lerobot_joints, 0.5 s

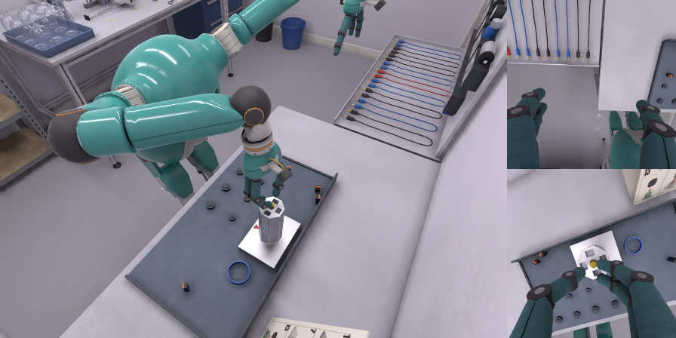R joints 144 74 -100 93 -69 85 -28, 560 -235 197, 19 1 -98, -28 -96 -6, 15, tips 0 -17 146, 12 16 147, -12 15 146. L joints 146 84 -87 81 -66 115 -58, 485 348 301, 0 0 -100, 0 -100 0, 126, tips 0 75 145, 12 -74 147, -12 -74 147. Torso joints 393. Base. Camera 748 -564 728, -38 54 -76, 83 55 -2
{"right_j1.pos": 143.8, "right_j2.pos": 74.4, "right_j3.pos": -99.9, "right_j4.pos": 92.8, "right_j5.pos": -69.3, "right_j6.pos": 85.0, "right_j7.pos": -27.9, "right_grip.pos": 12, "right_thumb_x.pos": 0.0, "right_thumb_y.pos": -17.0, "right_thumb_z.pos": 145.8, "right_index_x.pos": 11.5, "right_index_y.pos": 15.6, "right_index_z.pos": 146.5, "right_middle_x.pos": -11.5, "right_middle_y.pos": 14.7, "right_middle_z.pos": 146.3, "left_j1.pos": 145.8, "left_j2.pos": 83.9, "left_j3.pos": -87.4, "left_j4.pos": 81.1, "left_j5.pos": -65.8, "left_j6.pos": 115.4, "left_j7.pos": -57.8, "left_grip.pos": 100, "left_thumb_x.pos": 0.0, "left_thumb_y.pos": 75.1, "left_thumb_z.pos": 145.5, "left_index_x.pos": 11.5, "left_index_y.pos": -74.1, "left_index_z.pos": 146.5, "left_middle_x.pos": -11.5, "left_middle_y.pos": -74.1, "left_middle_z.pos": 146.5, "t1.pos": 392.5, "forward.pos": 0.0, "left.pos": 0.0, "turn_left.pos": 0.0}

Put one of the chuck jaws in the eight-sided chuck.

{"right_j1.pos": 143.9, "right_j2.pos": 73.3, "right_j3.pos": -99.5, "right_j4.pos": 91.8, "right_j5.pos": -69.1, "right_j6.pos": 85.5, "right_j7.pos": -27.7, "right_grip.pos": 15, "right_thumb_x.pos": 0.0, "right_thumb_y.pos": -20.0, "right_thumb_z.pos": 144.8, "right_index_x.pos": 11.5, "right_index_y.pos": 18.6, "right_index_z.pos": 146.5, "right_middle_x.pos": -11.5, "right_middle_y.pos": 18.7, "right_middle_z.pos": 146.2, "left_j1.pos": 145.8, "left_j2.pos": 84.0, "left_j3.pos": -87.5, "left_j4.pos": 81.0, "left_j5.pos": -65.8, "left_j6.pos": 115.4, "left_j7.pos": -57.9, "left_grip.pos": 100, "left_thumb_x.pos": 0.0, "left_thumb_y.pos": 75.1, "left_thumb_z.pos": 145.5, "left_index_x.pos": 11.5, "left_index_y.pos": -74.1, "left_index_z.pos": 146.5, "left_middle_x.pos": -11.5, "left_middle_y.pos": -74.1, "left_middle_z.pos": 146.5, "t1.pos": 392.5, "forward.pos": -0.1, "left.pos": -0.1, "turn_left.pos": 0.0}
